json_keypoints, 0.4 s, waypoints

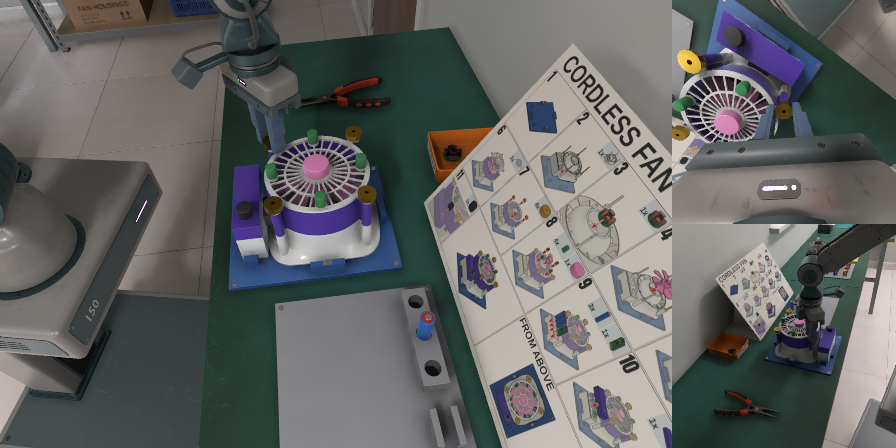R 439 145 123, 0 0 -100, -75 66 0, 24. Camera 605 -335 542, -10 61 -78, 99 10 -5
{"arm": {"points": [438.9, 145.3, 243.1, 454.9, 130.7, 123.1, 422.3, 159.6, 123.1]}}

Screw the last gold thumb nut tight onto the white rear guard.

{"arm": {"points": [439.3, 144.3, 244.0, 444.3, 135.3, 124.0, 434.1, 153.1, 124.0]}}
